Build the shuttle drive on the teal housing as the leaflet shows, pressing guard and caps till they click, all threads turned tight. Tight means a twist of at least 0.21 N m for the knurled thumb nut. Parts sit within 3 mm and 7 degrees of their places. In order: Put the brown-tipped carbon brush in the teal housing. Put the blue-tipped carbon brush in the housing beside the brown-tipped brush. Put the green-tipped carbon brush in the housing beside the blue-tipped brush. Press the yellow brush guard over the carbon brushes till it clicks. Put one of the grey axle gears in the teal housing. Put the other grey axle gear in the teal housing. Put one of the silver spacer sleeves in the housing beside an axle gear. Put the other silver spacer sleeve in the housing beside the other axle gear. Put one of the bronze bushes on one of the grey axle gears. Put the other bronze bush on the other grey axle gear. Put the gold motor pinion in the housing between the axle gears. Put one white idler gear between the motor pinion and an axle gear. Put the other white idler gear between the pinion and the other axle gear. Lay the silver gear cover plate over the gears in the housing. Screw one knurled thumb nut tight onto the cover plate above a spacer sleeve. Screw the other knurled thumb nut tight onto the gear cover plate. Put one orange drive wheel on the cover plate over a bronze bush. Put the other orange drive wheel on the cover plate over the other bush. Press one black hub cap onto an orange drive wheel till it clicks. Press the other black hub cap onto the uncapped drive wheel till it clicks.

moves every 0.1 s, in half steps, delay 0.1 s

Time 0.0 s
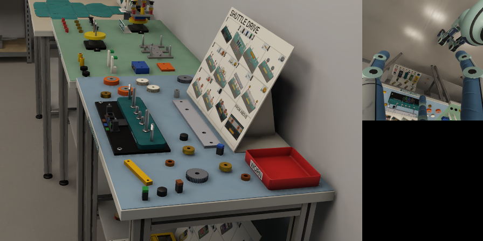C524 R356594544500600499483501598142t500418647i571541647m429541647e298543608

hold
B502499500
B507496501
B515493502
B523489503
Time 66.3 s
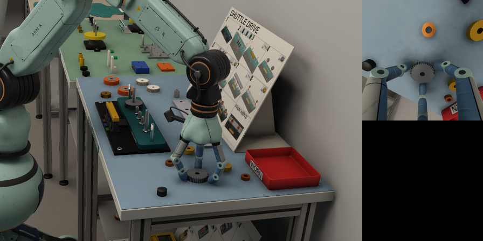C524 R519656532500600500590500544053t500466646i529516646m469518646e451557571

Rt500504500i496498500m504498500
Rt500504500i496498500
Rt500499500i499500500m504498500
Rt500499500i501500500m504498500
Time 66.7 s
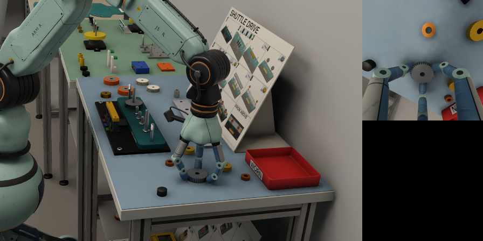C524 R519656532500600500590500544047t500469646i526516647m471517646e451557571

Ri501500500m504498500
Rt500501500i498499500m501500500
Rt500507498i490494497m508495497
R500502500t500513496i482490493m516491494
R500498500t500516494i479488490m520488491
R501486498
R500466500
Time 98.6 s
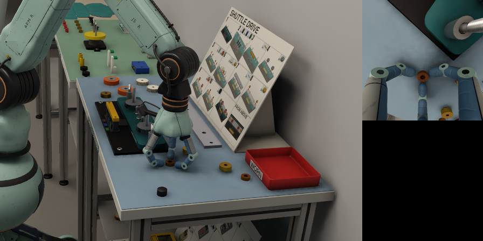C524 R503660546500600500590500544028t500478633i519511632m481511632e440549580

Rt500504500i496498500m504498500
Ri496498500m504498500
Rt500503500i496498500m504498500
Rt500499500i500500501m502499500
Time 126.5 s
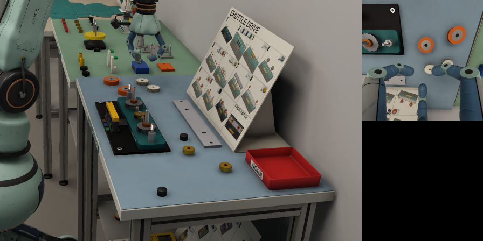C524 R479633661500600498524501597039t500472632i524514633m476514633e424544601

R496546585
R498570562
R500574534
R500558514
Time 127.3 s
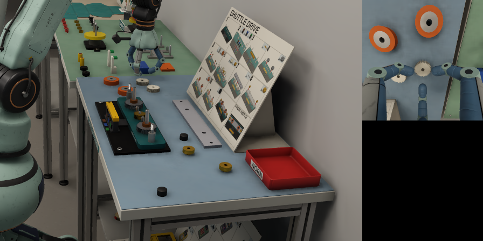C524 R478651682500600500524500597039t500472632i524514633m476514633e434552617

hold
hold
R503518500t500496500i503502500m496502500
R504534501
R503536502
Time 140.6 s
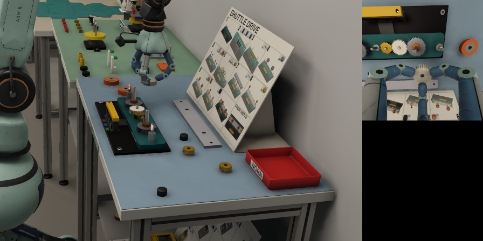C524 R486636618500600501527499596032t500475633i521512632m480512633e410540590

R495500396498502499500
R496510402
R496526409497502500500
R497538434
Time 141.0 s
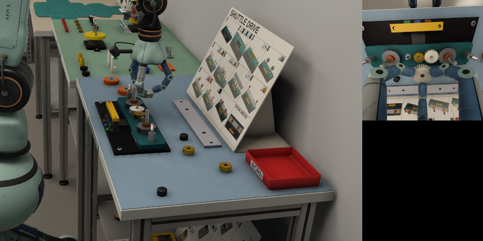C524 R485637599501600501528499596032t500475633i521512632m480512633e406539591

R499540467
R500532490
hold
R500504500
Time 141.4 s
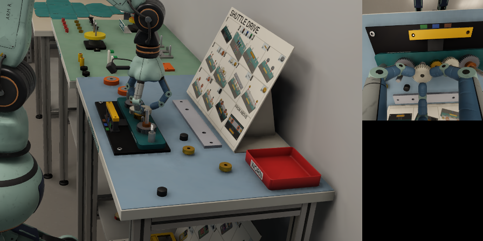C524 R485645590500600500528500596032t500475633i521512632m480512633e409540592

hold
hold
hold
R497504500500492497500
R497508500498486496500
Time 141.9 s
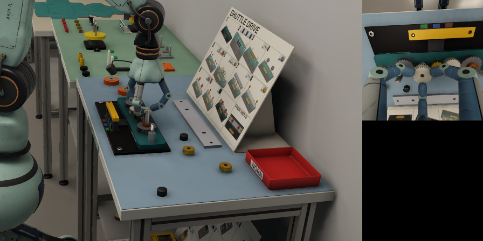C524 R485645590500600500528500596032t500475633i521512632m480512633e409540592

R497508500500490497500
R500508500
R500510500
R500512500
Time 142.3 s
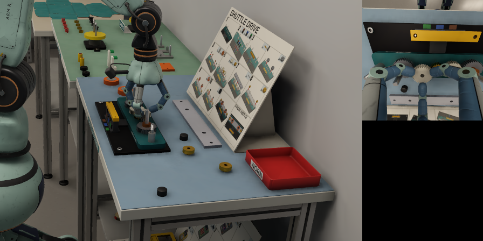C524 R484647590502600499522500598032t500475633i521512632m480512633e409540592

R500508500
hold
Rt500508495m510494493
hold
R500500500
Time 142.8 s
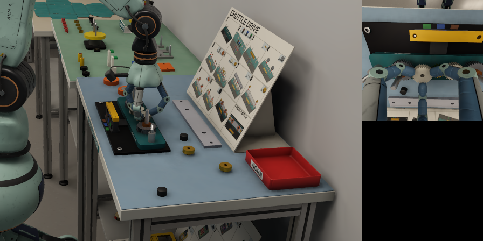C524 R484649590502600499522500598032t500475633i521512632m480512632e410540592

R500506500
R500512500
R500512500
R500508500
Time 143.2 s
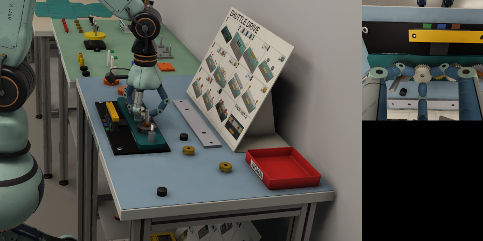C524 R484650590502600499522500598032t500475633i521512632m480512632e411540592

hold
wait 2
Rt500504498i495496498m505496497
Rt500501500i499500500m501500500
Rt500498500i502501500m498501500
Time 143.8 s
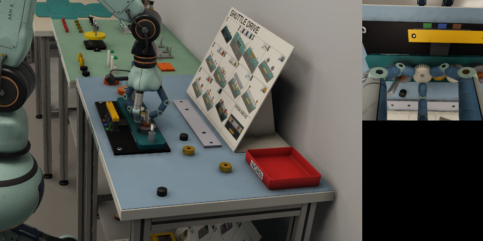C524 R484651590502600499522500598032t500475633i521512633m480512632e411540592

Rt500495500i504502500m496502500
Rt500493500i506504500m493504500
Rt500495500
hold
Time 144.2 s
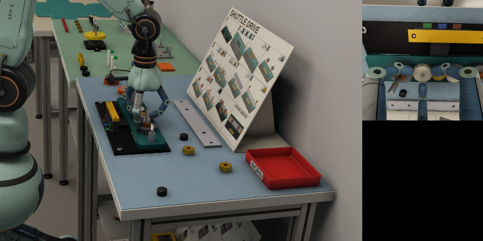C524 R484651590502600499522500598042t500469633i525514633m475514633e411540592

hold
R500494500
R500486500
R498470499
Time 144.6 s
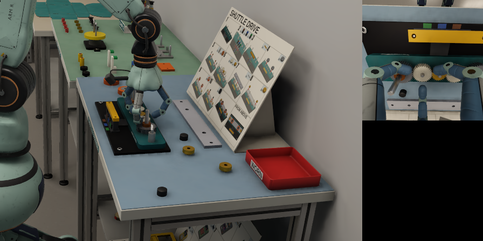C524 R484650590502600499522500598047t500468633i527516633m473516633e410540592

R498450499
R490440498
R477436494
R471450492
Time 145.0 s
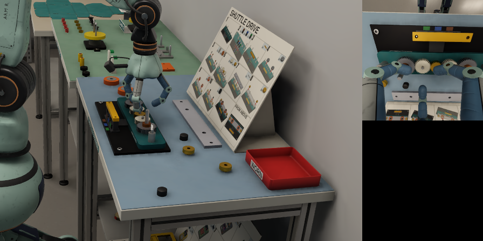C524 R482639590502600499522500598047t500468633i527516633m473516633e401539592

R471474492
R479490495
R490498498
R498500499
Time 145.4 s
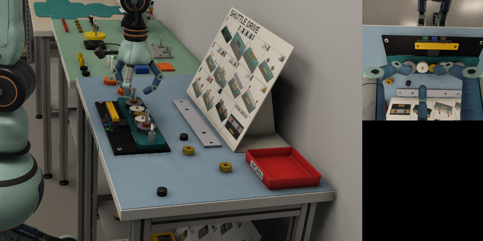C524 R477634588502600499522500598047t500468633i527516633m473516633e395539593

hold
hold
B500499500
B500495500
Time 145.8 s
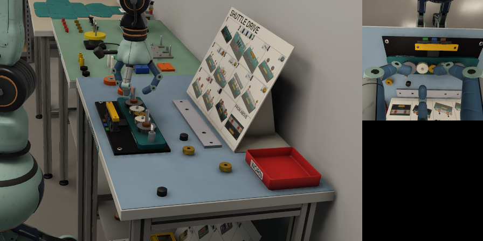C524 R477633588502600499522500598047t500468633i527516633m473516633e395539593

B501488500
B502482500
B502477500
B503473500
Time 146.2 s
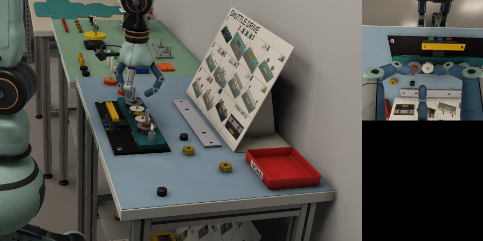C524 R480634581502600499522500598047t500468633i527516633m473516633e398539586

B503469500
B503467500
B504465500
B504466500
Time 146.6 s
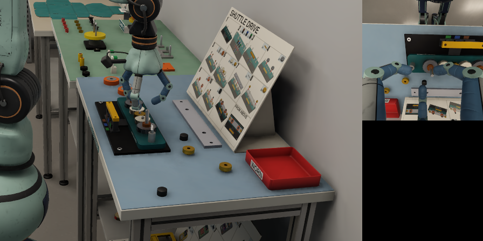C524 R485633568502600499522500598047t500468633i527516633m473516633e404539572

B503467499
B503468499
B503471500
B503475500
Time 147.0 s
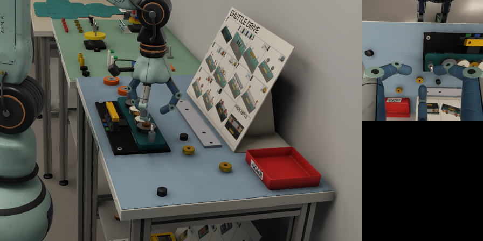C524 R490633556502600499522500598047t500468633i527516633m473516633e408539562

B502480500
B501485500
B501491500
hold
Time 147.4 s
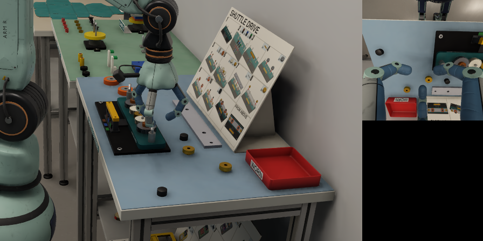C524 R493634548502600500522500598047t500468633i527516633m473516633e412539553

hold
hold
hold
hold
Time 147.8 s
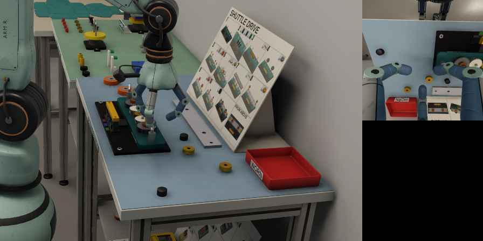C524 R493633548502600499522500598047t500468633i527516633m473516633e412539553

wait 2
Rt500498502i503501502m498501502
Rt500487510i513507511m487507511
Rt500468515i529516515m471516515
Rt500457511i537522511m462522511
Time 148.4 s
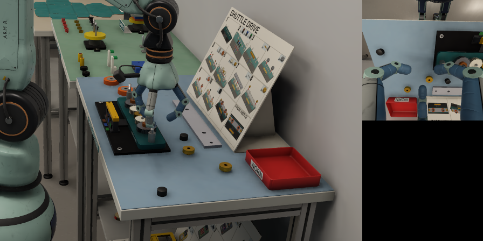C524 R493634548502600499522500598063t500461639i535520640m466520640e412539553

Rt500465504i527516504m473516504
Rt500480499i518511499m482511499
hold
Rt500497499i504502499
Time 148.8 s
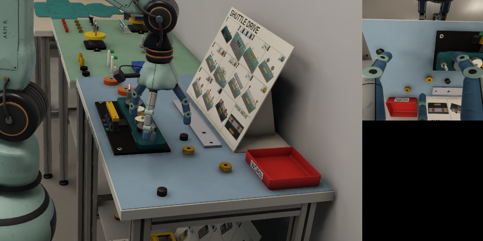C524 R493634548502600499522500598140t500421647i567539647m433539648e412539553

Rt500499500i499499500m501499500
Rt500499499i499499500m501500500
Rt500497498i491495503m509495503
Rt500496498i491495503m509495503
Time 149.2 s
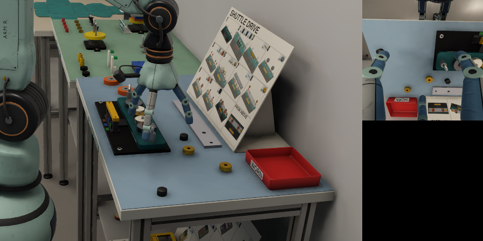C524 R493634548502600499522500598142t500418647i570540647m430540647e412539553

Rt500498499i491495503m509495503
Ri491495503m509495503
Ri491495502m509495502
Ri491495502m509495502
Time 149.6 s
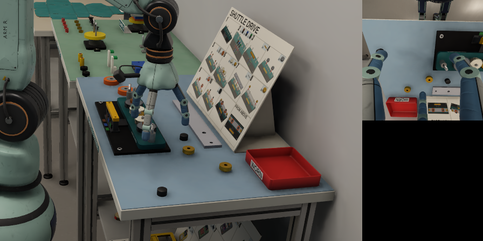C524 R493634548502600499522500598131t500415645i559534651m441534651e412539553

Rt500501500i491495502m509495502
Ri491495501m509495501
Rt500502500i491495501m509495501
Rt500503501i491495501m509494501
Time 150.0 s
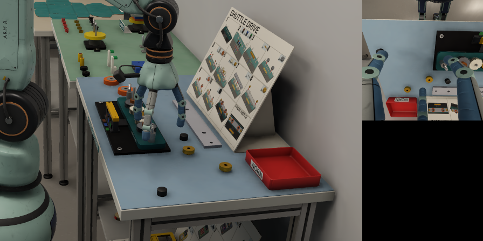C524 R493634548502600499522500598113t500416645i548528653m452528653e412539553

Rt500504501i491495500m509495500
Rt500505501i491495500m509495500
R504502512500488500500t500505501i491495500m509495500
R508502530500472500500t500506500i491495499m509495499
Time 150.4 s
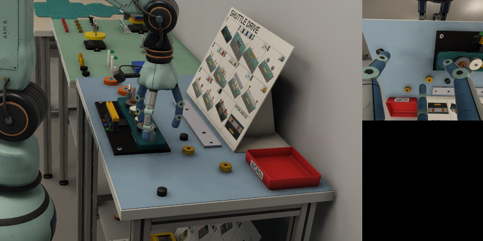C524 R493634549502600499521500598094t500422646i537522653m462522653e412539553

R514504549500454500500t500506501i491495499m509495499
R519506563499440502500t500507500i491495498m509495498
R522508569499432502500t500508500i491495498m509495498
R521508571502430501500t500507500i492495498m508495498
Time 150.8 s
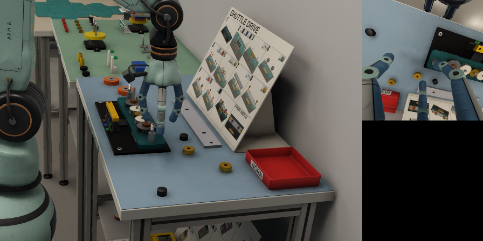C524 R496634558502600499489501599076t500428647i528517652m471517652e416539550

R521508571502430501500i493496499m507496499
R521508571502432501500i494496499m506496499
R521506571502432501500i494496499m506496499
R521506571503430500500i494496498m506496498
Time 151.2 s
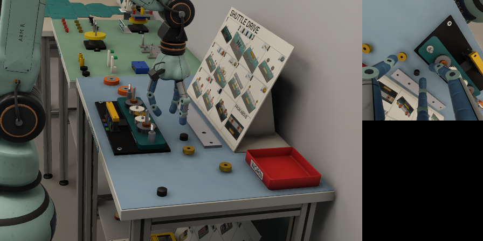C524 R501636576501600499435501576056t500435647i519511650m481511650e427540551

R521508571503430500500i494496498m507496498
R522508569502432501500i494497498m506496498
R522508569502432501500i494497499m506497499
R521508571503432500500i494497498m506497498
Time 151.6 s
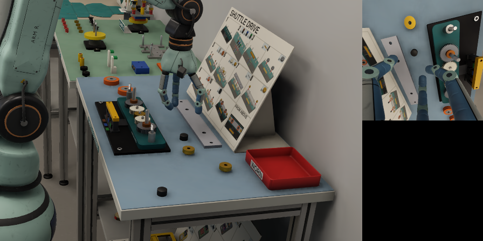C524 R506637590500600499408501538047t500435647i513507648m487507648e435541554

R519518567503432500500
R517532556502432501500
R512540538502446501500
R506542519503468500500
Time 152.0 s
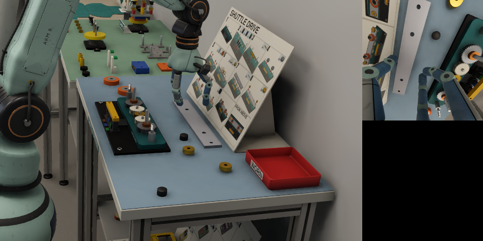C524 R510642604500600499401500486039t500435647i508504647m493504647e444545560

R501530506501488498500
hold
hold
hold
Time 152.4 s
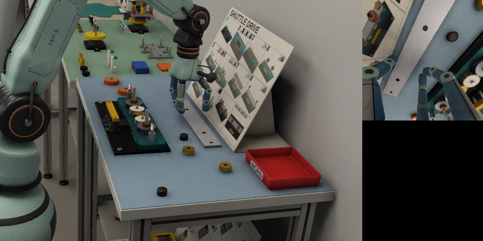C524 R511648607500600499404500472039t500435647i508504647m493504647e447547563

hold
R506510499t500501500
R512520501502500501500
R513528502
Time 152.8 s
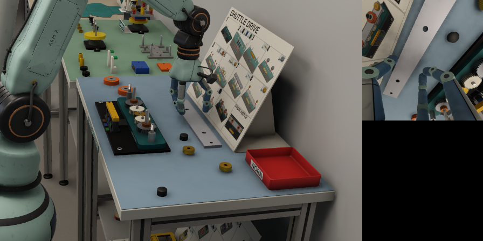C524 R512650607500600500404500472038t500436647i508504647m493504647e449547564

R510530502t500501500
R504524501
R502516501
R500510500
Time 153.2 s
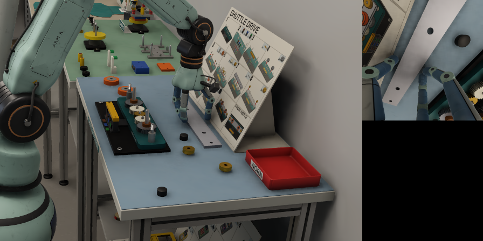C524 R513655607500600500404500472038t500436647i508504647m493504647e451549565

hold
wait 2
Rt500510500i496498500m504498500
hold
Rt500509500i496498500
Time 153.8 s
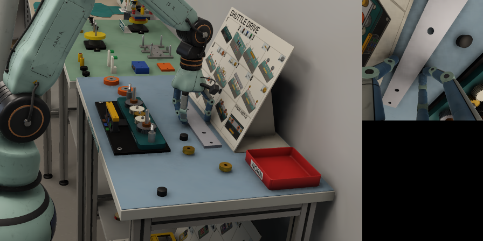C524 R513656607500600500404500472036t500438647i507504647m493504647e452549565

Rt500505500i495498497m505497497
Rt500506499i492496494m508496494
Rt500508499i491495494m510495494
Rt500508500m509496495
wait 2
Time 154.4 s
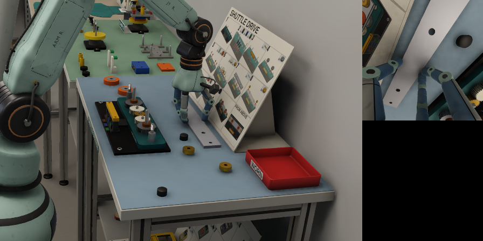C524 R513655607500600500404500472028t500446647i506502646m494502647e452549565

Rt500507500i490496495m510496495
Rt500508500i489495494m511495494
Rt500509500i488495493m512494493
Rt500509499i487494492m513494492
Rt500510499i486494491m514493491
Ri485493490m515493490
